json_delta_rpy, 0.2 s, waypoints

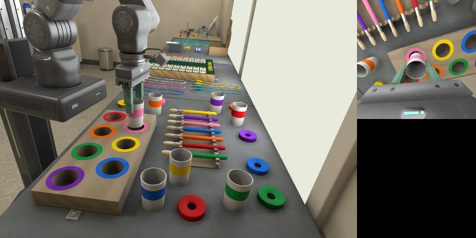R 410 -97 113, 0 0 -100, 0 -100 0, 50. Camera 693 -635 382, -23 86 -46, 95 30 7

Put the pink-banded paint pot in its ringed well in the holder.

{"arm": {"position": {"x": 0.0, "y": 2.0, "z": -19.5}, "grip": 0.42}}
